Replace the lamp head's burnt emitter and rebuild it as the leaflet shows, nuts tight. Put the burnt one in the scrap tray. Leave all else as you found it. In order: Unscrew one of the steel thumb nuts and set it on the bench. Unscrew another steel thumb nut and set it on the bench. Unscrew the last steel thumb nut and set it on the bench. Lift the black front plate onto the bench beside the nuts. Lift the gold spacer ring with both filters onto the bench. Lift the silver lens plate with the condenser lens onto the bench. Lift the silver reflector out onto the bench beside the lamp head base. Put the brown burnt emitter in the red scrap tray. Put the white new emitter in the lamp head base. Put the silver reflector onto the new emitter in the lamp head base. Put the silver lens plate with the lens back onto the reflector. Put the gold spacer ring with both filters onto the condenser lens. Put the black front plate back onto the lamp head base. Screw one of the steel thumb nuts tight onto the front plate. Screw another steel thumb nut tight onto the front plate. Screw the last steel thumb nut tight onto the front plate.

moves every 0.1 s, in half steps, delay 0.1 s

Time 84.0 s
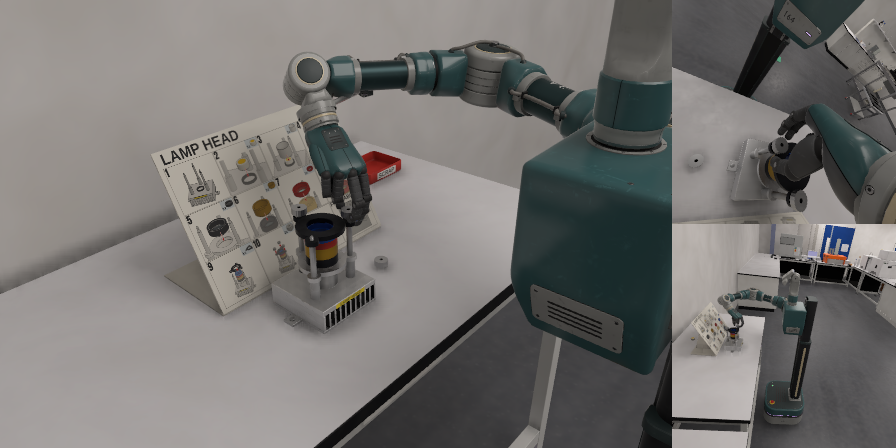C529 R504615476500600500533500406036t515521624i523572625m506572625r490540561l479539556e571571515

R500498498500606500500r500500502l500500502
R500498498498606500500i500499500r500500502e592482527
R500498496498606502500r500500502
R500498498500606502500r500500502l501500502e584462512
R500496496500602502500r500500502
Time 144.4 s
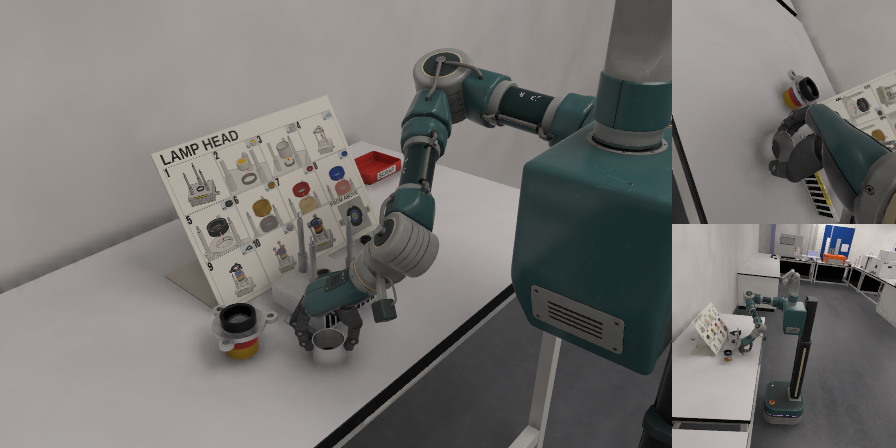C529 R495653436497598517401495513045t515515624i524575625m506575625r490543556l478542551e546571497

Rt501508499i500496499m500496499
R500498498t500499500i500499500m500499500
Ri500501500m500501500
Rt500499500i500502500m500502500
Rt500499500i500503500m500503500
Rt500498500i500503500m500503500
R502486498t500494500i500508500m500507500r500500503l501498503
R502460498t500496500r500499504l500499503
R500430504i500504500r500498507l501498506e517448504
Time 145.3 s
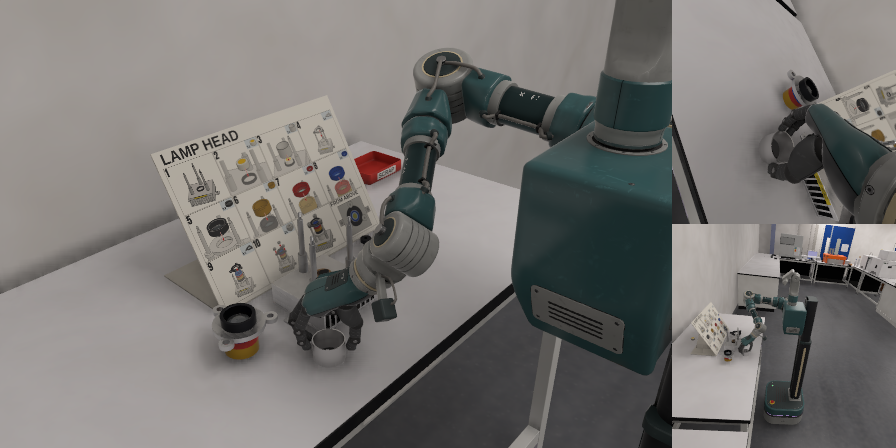C529 R495651436497598517401495513058t515509625i524583626m506582625r490543558l478541552e547569497

R499406510502502500500l500499503e527426511
R497394525502504498500t500507500i500494500m500495500r500499506l501499505
R496392537502504498500t500511500i500489500
R496400553502506498500t500505500i500495500m500495500r500500502
R496408567504506498500t500503500i500495500m500495500e568446530
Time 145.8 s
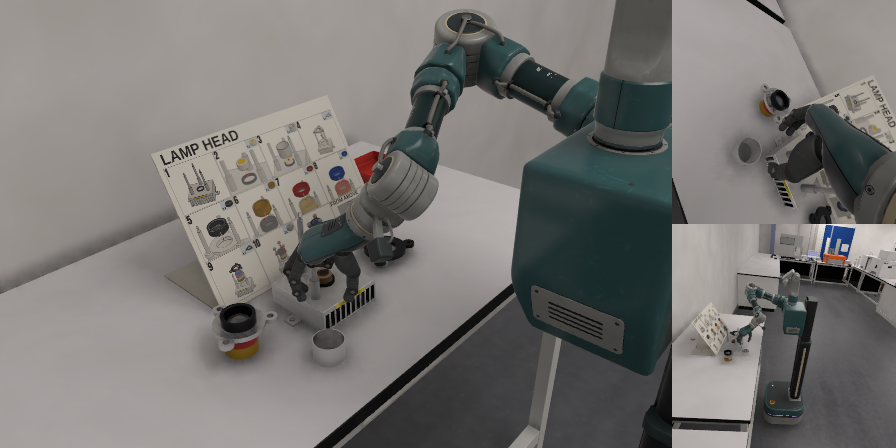C529 R494627442498598518401496515048t515516625i524577626m506580625r490540566l479539559e557552502

R493416577503506496500t500499500i500499500m500498500e572456530
R492424584t500504499i499496499m500499499r500500499e572468528
R492442582502504498500t500502500i500499500m500498500r499500500
R493464577502504498500t500502500i500498500
R495500561502504498500t500507499i500496500m500496500r500500498l500500499
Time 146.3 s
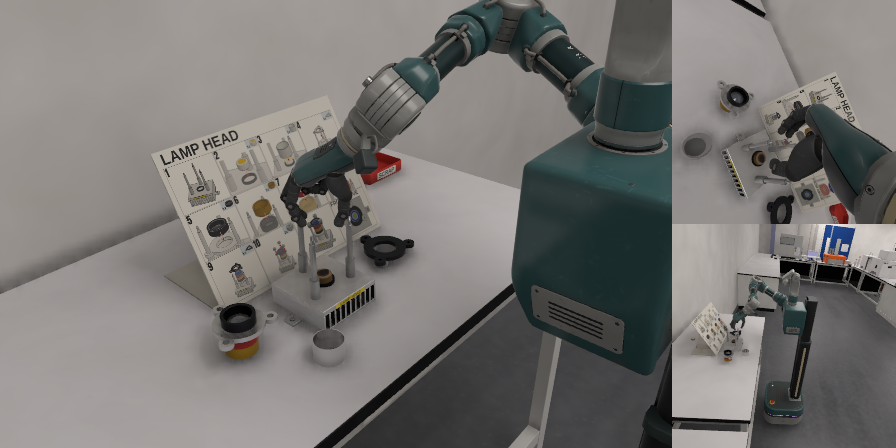C529 R493608463502598520402498519041t515519624i524574625m506576625r490540566l479539559e574545509

R495534545t500501500i499500500m500499500r501500500l500499500
R497562525502502500500i500502500
R497574512r500500501l500500501e489536509
R500580502
R500580498
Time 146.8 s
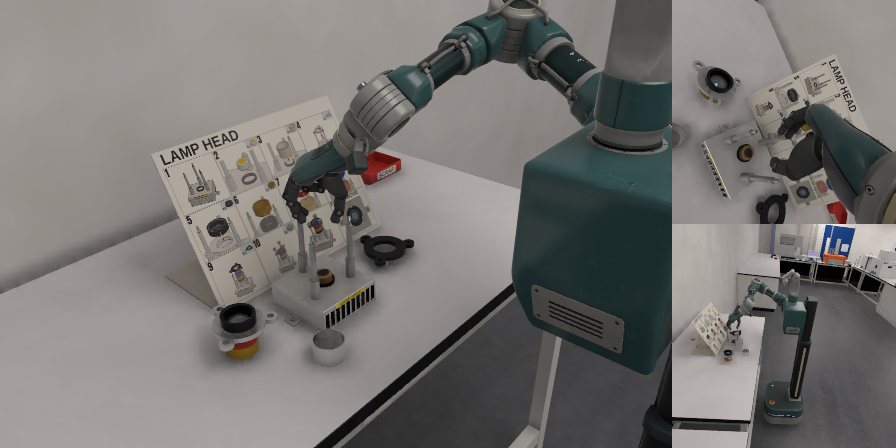C529 R492620472503598521402498521039t515520624i524574625m506574625r490540566l479539560e574553512

R500580496
R500580496e483550506
R502574496e484546504
R502564496e488538503
R500544498e492526501
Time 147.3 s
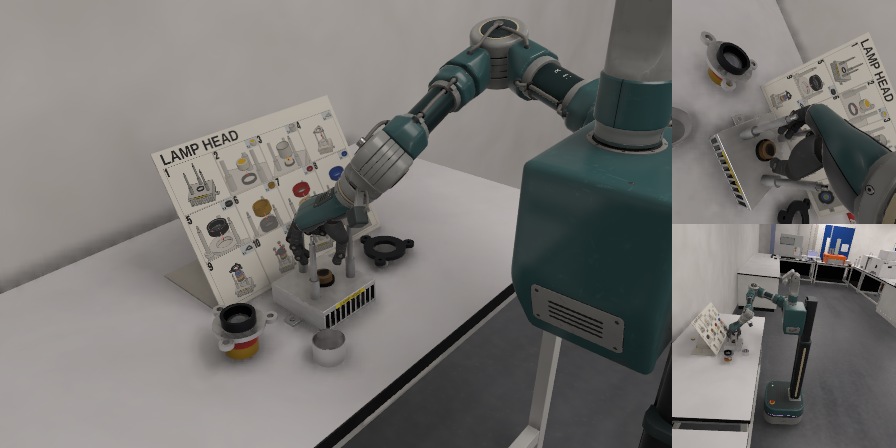C529 R492639472503598521402498521040t515520624i524574625m506574625r490540566l478539560e570565514

R500522498
hold
hold
hold
R500500498t500503500i500497500m500498500
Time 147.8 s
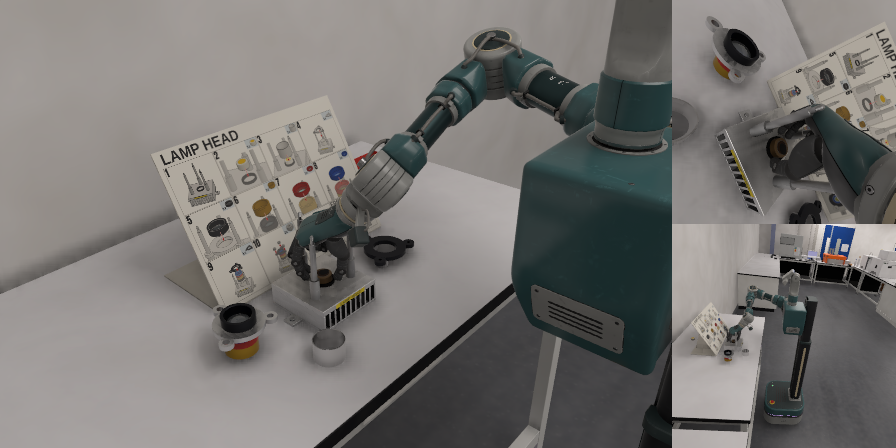C529 R492644472503598521402498521039t515520624i524574625m506574625r490540566l478539560e569567513

Rt500505500i500495500m500495500
Rt500505500i500495500
R500500498t500505500i500495500m500495500
Rt500504500i500495500m500495500
Rt500499500i500495500m500495500
Ri500495500m500501500
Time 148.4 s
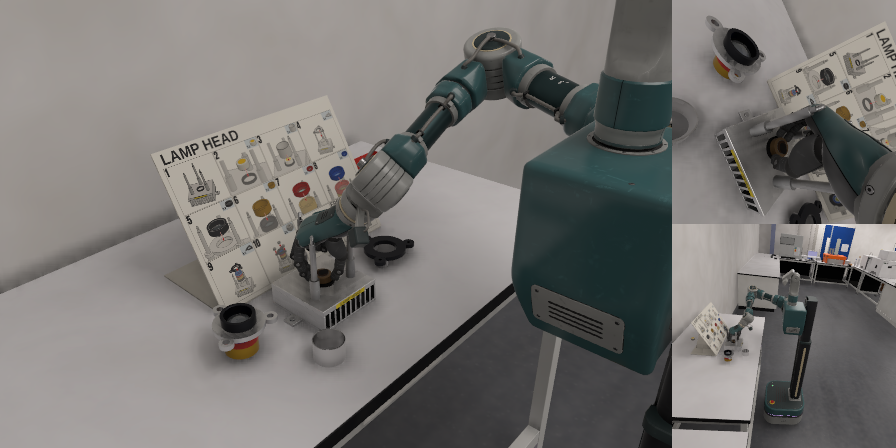C529 R492644472503598521402498521027t515525625i524566626m506567625r490540566l478539560e569567513

Rt500503499i500499499m500499499
R502500498t501510498i500499499m500498499r500500499l500500499
Rt501514498i499496499m500495499r500500497l501500497
Rt501513497i499494499m500494498
R500486498r500500497l501501497
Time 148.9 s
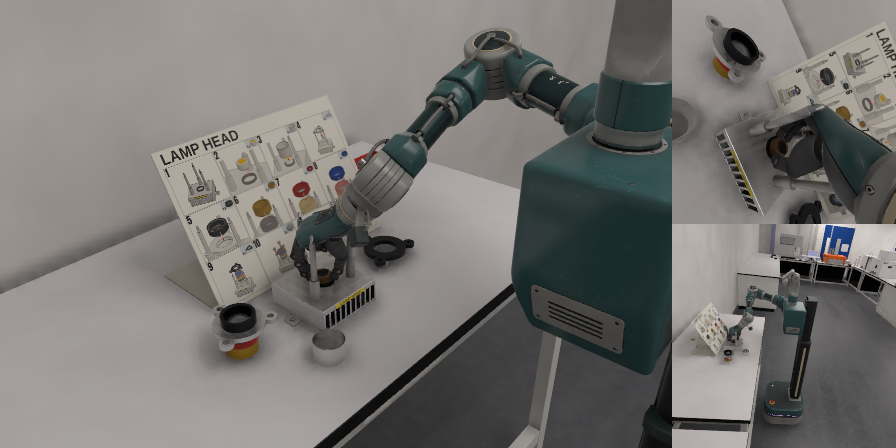C529 R492644472503598521402498521025t515527624i524566625m507567625r490540564l479539558e569567514

R500464498r500500497
R500438498m499493498r500500497l500500498
R502424496t500507499i499496499m499495499r500500497l500500498e516452496
R500416496r500500497l500500498e517446494
R500416496l500501498e520452496
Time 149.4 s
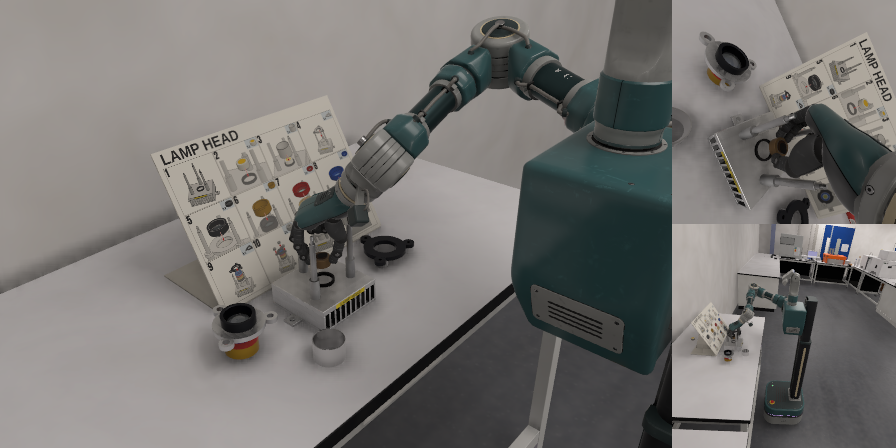C529 R492632472503598521402498521025t515526624i524565625m506567625r490540560l479540554e572557513

R500416498t500509498r500501498l500501498e522456495
R502418500e524456495
R503418508500502500500e528458495
R504418518500504502500r499501499l500501499
R508428535500506502500
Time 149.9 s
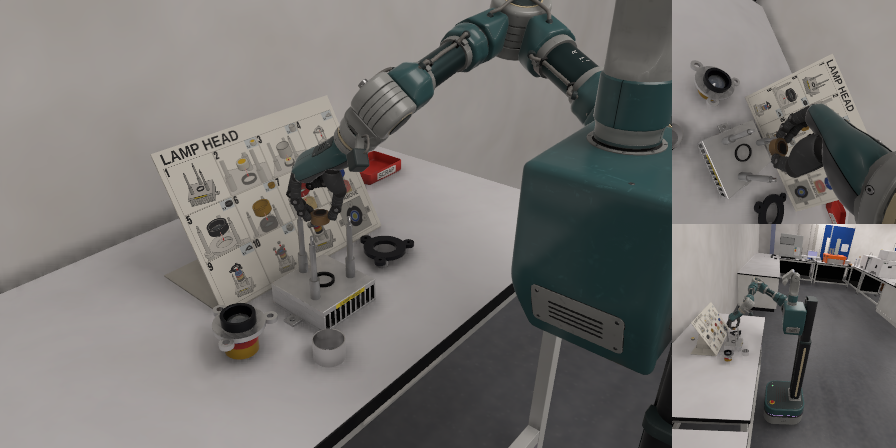C529 R493611473503598521402498522025t515526625i524565625m506566626r490541557l478541552e579547512

R513444557500508502500
R517466577500508504500
R519488592503510506500e563514523
R522506604503512506500e565522522
R523516608503514506500e563528523
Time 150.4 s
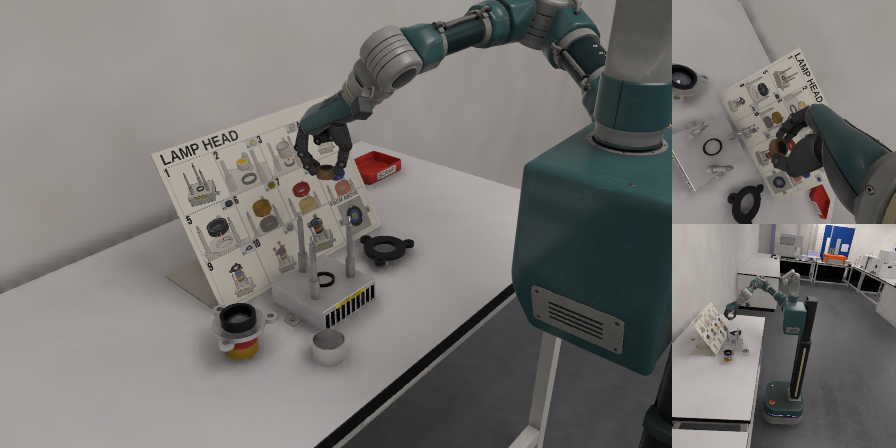C529 R496601491501598521404494529025t515526625i524565625m506566626r490542557l478542551e594548516

R525520612503516506500e561534521
R525520612505516507500e558534517
R525520612505518507500r500501499e552532512
R525518610505518507500t500510498m501495498e548532510
R525518610505518507500i499495499e543532509
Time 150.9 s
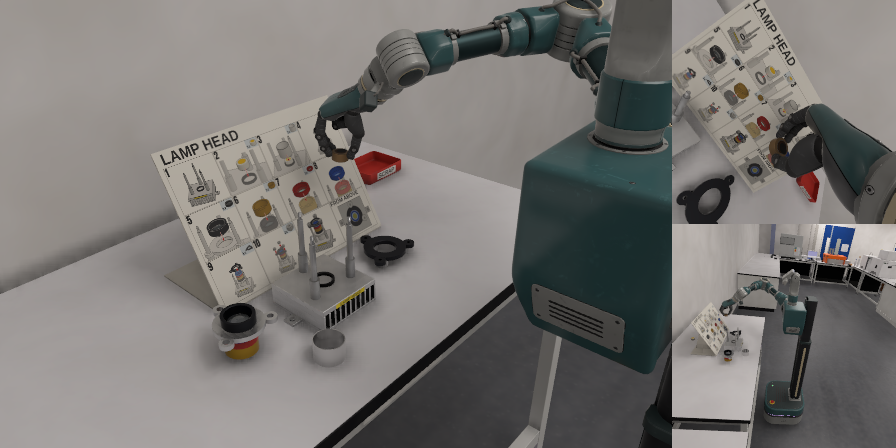C529 R502606520498597524410488542025t515526625i524565625m506566626r490542556l478542551e607556520

R525518610505518507500t500511497m500494497e533526506
R525520610505518507500t500512497
R523518610505518507500
R525518610507518507500m500494498
R525516610507518507500
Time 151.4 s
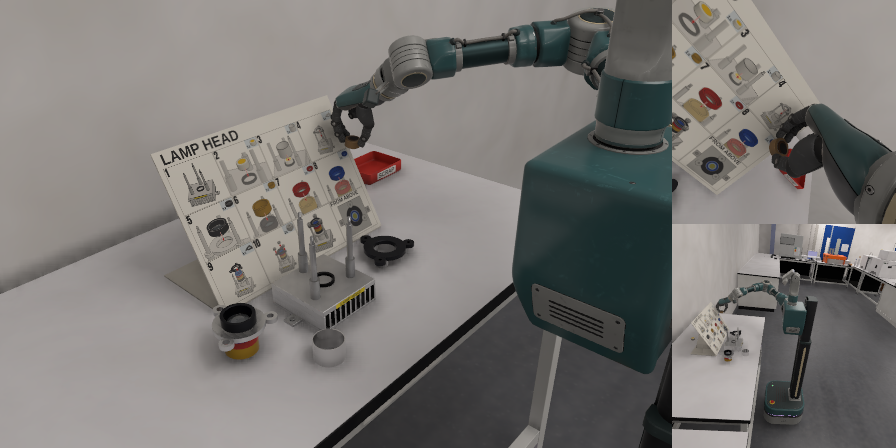C529 R508611549496596527418481555025t514526624i523565626m506566625r490543556l478542551e614562522

R525518610507520507500e502518504
R523518610507518507500e496512502
R523518610507518507500
R525518610507516505500
R525522608507516505500
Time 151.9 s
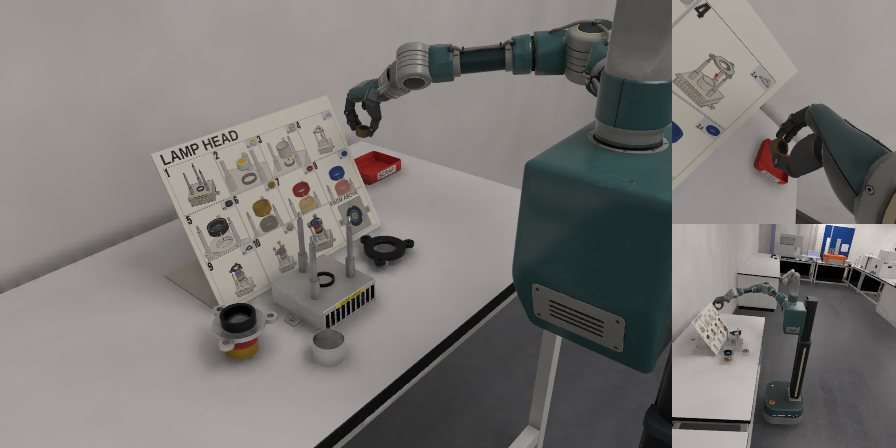C529 R514616578495594533429474566025t514526624i523565626m506567625r490543556l478542551e614567522

R522528602507514505500
R519542588505514505500
R515556573504512503500e462530503
R510572553504510503500e462536503
R506586534506508503500e466546502
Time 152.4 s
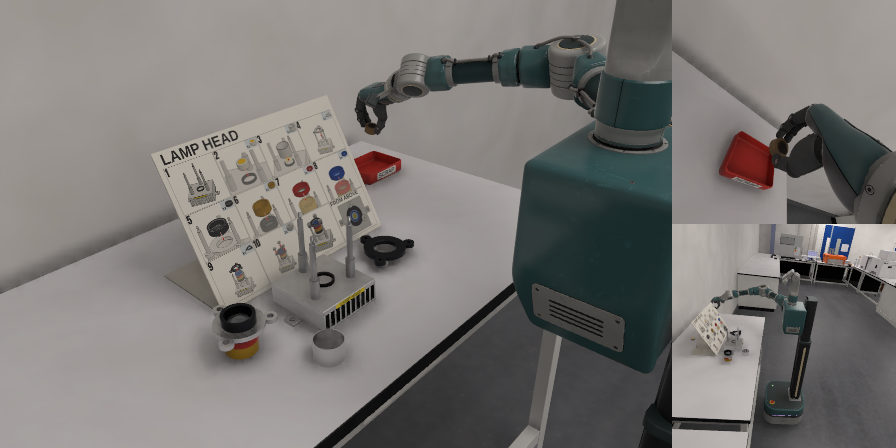C529 R519627602496593537438469572025t514526624i523565626m506567625r490543556l478542551e606574523

R504586516504508503500
R502572504
R500546498502504502500
R500520496
hold
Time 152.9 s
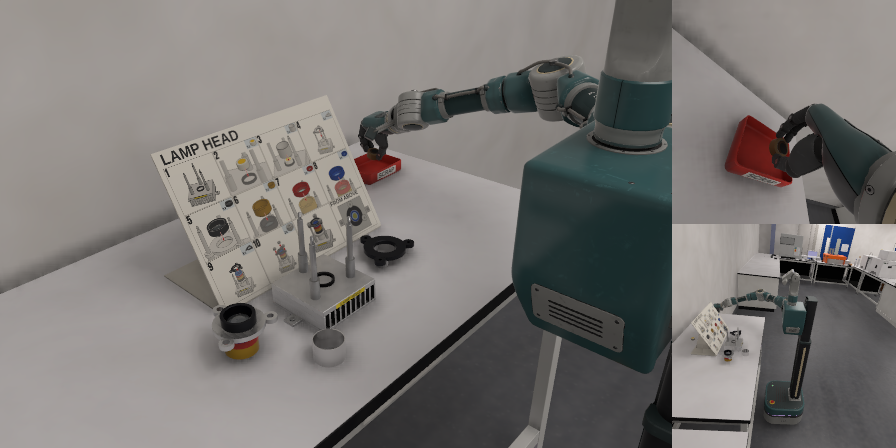C529 R520644606496592539443466575025t514526624i523565626m506567625r490543556l478542551e602583523

Rt502511497i500495498
hold
R500502496
R500520496t501508499i499497500m500496499
R499540494
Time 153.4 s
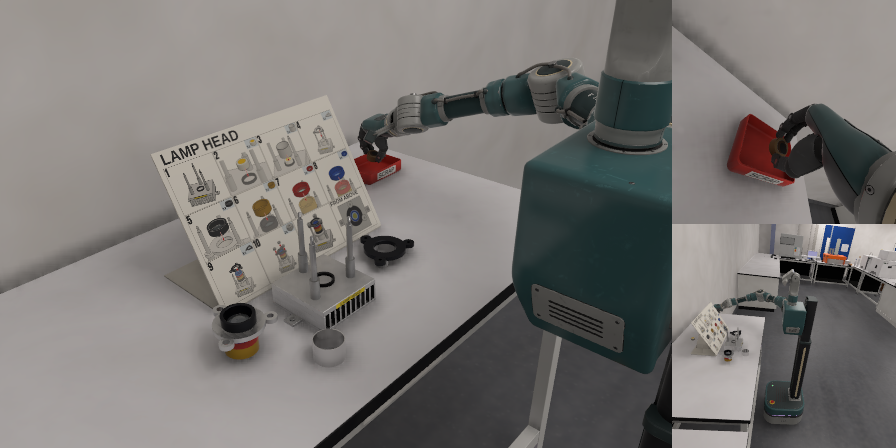C529 R520645606496592539443466574025t515526624i524565625m506566625r490543556l478542551e602583523

R500548496i499496499
R500538496t500508498
R500522496
R502508496
hold
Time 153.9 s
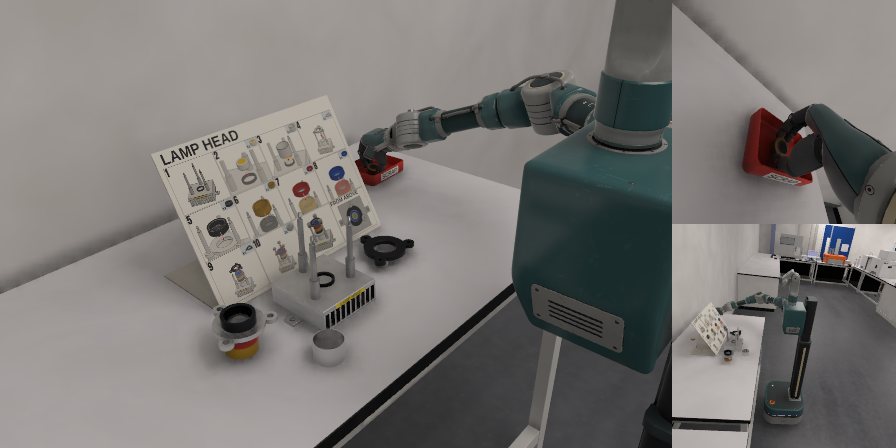C529 R520653606496592539443466574025t515527624i524566625m506567625r490543556l478542551e600588523

Rt501509498i499495499m500493498
Rt502510498
Rt501505499i500497499m500496499
R502500498t500499500i500500499m499500500
Ri500501500m500501500
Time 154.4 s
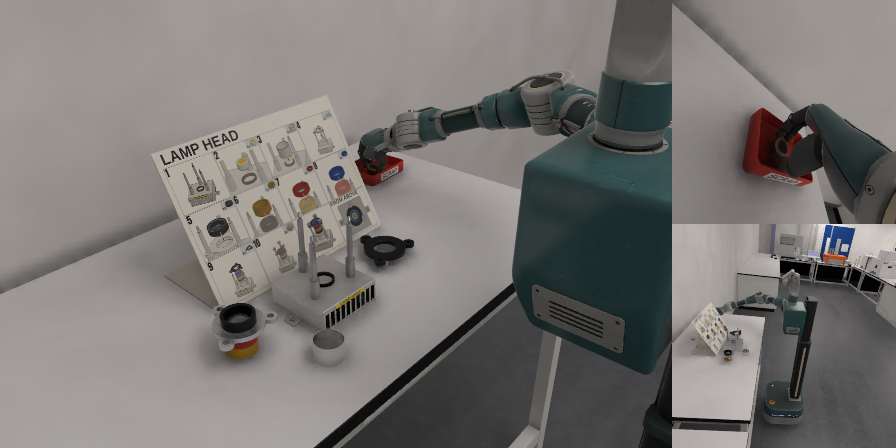C529 R520653606496592539443466574026t515527624i524566625m506568626r490543556l478542551e600588523

Rt500498500i500502500m500502500
Rt500497500i500502500m500502500
Rt500496500i500502500m500502500
R503488496t500493500i500505500m500504499r500500503l501498502
R503466496t501492500r500499504l501498503e506476501
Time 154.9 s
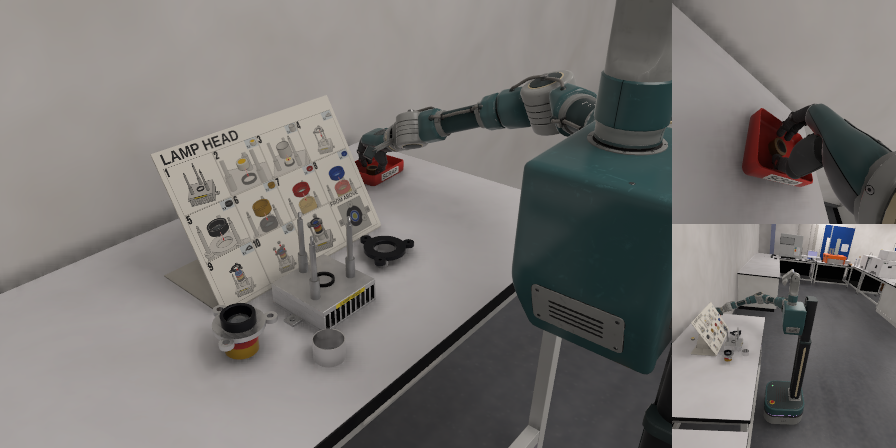C529 R520653606496592539443466575033t514523624i524570625m506572625r490542557l478541552e600588523

R507444495495494505500m500502500r500497504l500498505
R515432490484486514500t500499500r500499505l500499504
R527432489476480521500t500502500r500499505e559472501
R533442488475478525500r500500504l501500502e561500501
R533456488473478523500e552522496
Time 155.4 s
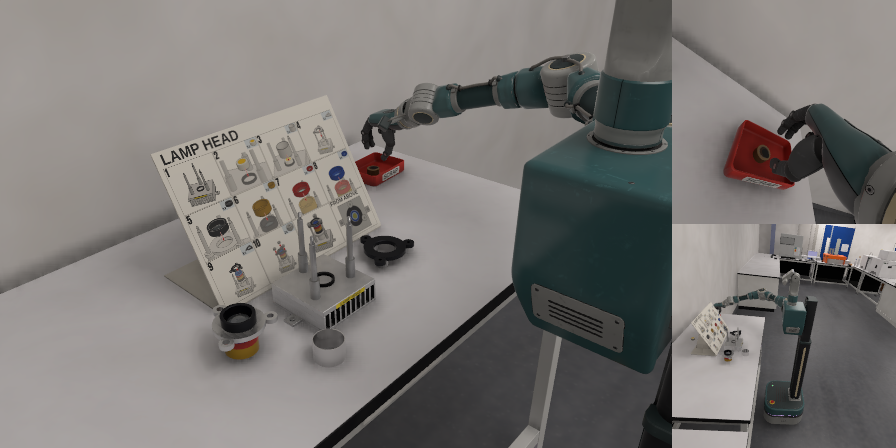C529 R524639604481595525438469572039t515520624i524573625m506574625r490540565l478539557e611580523

R533466486473478523500l500500502e540538497
R532470484473478523500r500500501e532540494
R536480482473478523500
R538488481473478523500
R528510485476482519500
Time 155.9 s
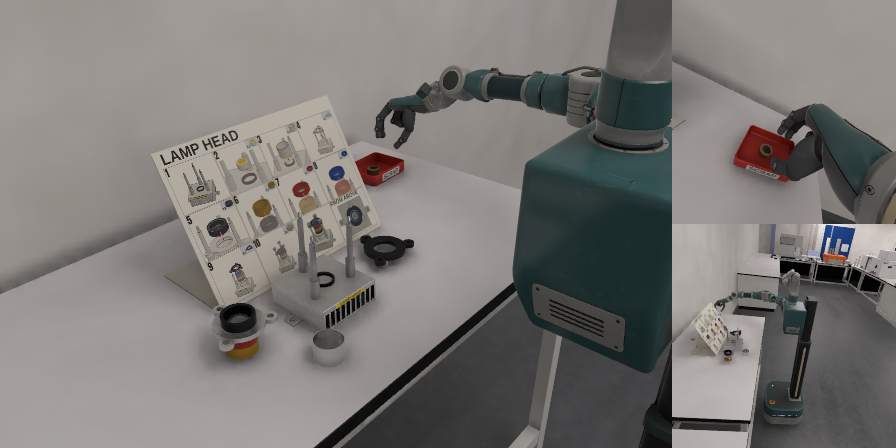C529 R532633600460592496431473567038t515520624i524573625m506574625r490540566l478539559e620589522

R515524490482486514500
R503522494
R502508496496498502500
hold
hold
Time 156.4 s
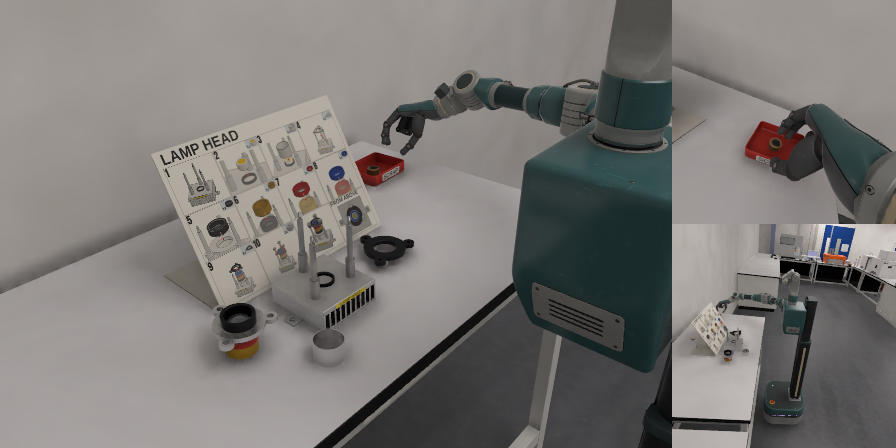C529 R533637599455588486429474565038t515520624i524573625m506574625r490540566l478539559e617593522

hold
hold
R517480494502504498500
R537462492502508496500
R563440488501514494500
R577432485501518492500
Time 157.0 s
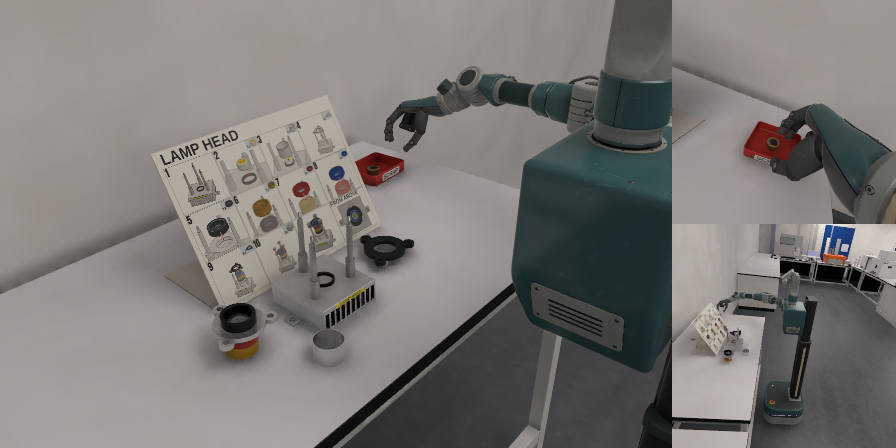C529 R538632599456589488431475568038t515520624i524573625m506574625r490540566l478539559e626589521

R585428484503524488500
R587430484502526486500
R587434484500528486500
R591436483500530486500
R593440483498532484500
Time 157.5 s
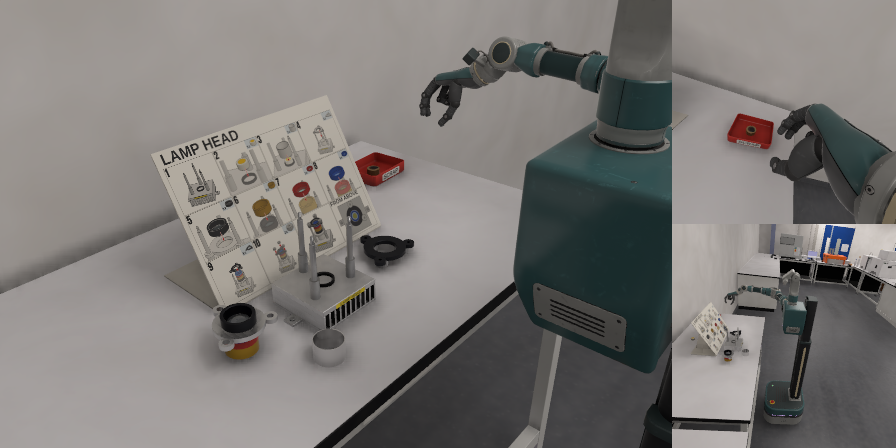C529 R560615596464593498445481581038t515520624i524573625m506574625r490540566l478539559e647580514

R595442485498532482500
R593444485498532482500
R595446485496534482500
R597450484494534483500
R599454484494532483500
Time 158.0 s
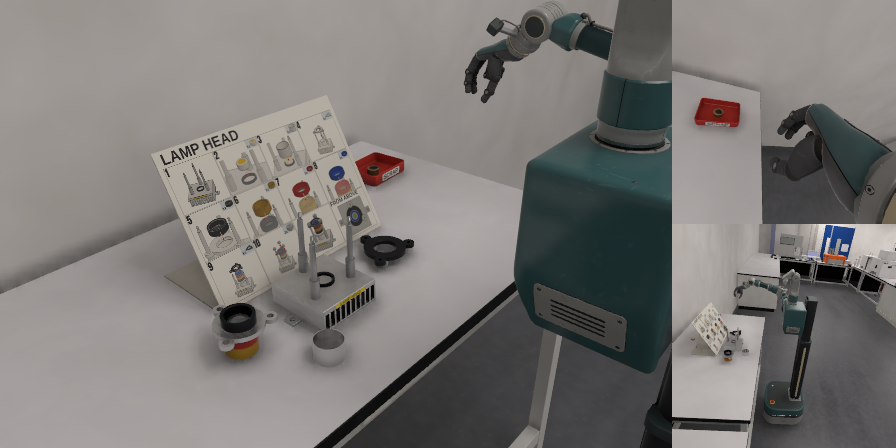C529 R585602593479598505469488594038t515520624i524573625m506574625r490540566l478539559e658577507

R601458486494530483500
R601458486494528485500
R601460484492526487500
R601462484492524487500
R601464486492522487500
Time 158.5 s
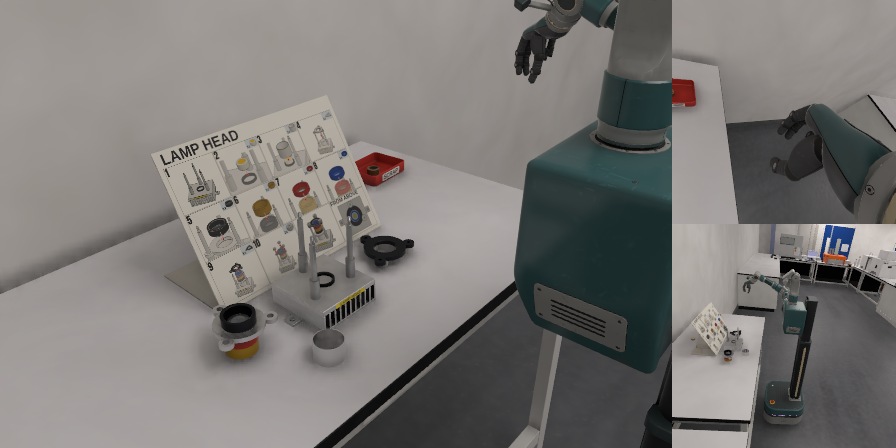C529 R611591590493600504493496600038t515520624i524573625m506574625r490540566l478539559e664577502

R595466487493518489500
R577474489495514493500
R555480489498508496500
R529488492
hold
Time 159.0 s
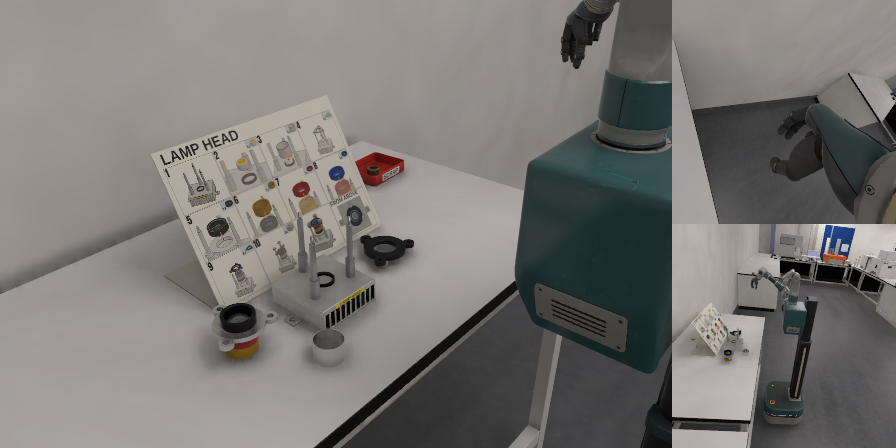C529 R631585588499600500505500600038t515520624i524573625m506574625r490540566l478539559e666577500

R500498498500500498500
hold
hold
B499500501
B498498503
